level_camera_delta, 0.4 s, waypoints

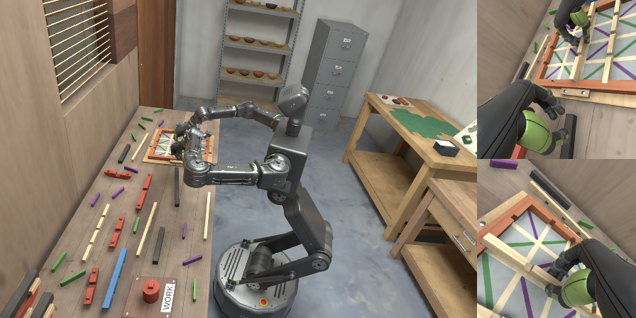R -196 934 1521, -1 100 3, -100 -1 -4, 8, tips 15 35 125, 24 58 126, 7 57 126, -10 43 56, -22 41 51. L -159 889 1296, 0 100 0, 69 0 -73, 21, tips 15 -29 124, 24 -65 126, 6 -65 125, -10 -40 66, -22 -39 60. Base. Camera 984, 8 54 83, 99 -14 0

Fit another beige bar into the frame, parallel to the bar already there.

R500498500499501500505t500497500i500503500m500503500r500500500l501499501 L500500501500499501499i500500500m500500500r500500500l500499499 B500500500
